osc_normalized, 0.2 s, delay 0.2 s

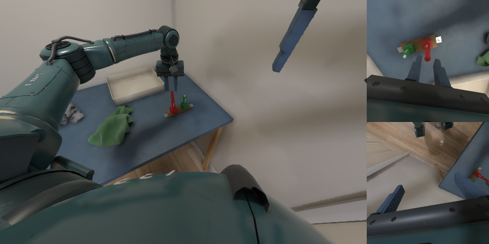R 337 -103 440, 0 0 -100, 0 100 0, 110. L 569 255 165, -1 1 -100, -37 93 1, 26. Base. Head 20 50. Camera 102 26 533, 60 22 -77, 34 -94 0

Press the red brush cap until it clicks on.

[0.000, 0.000, 0.000, 0.000, 0.000, 0.000, -1.00, -0.001, 0.001, -0.005, 0.000, 0.000, 0.000, 1.00, 0.000, 0.000, 0.000, 0.000, 0.000]
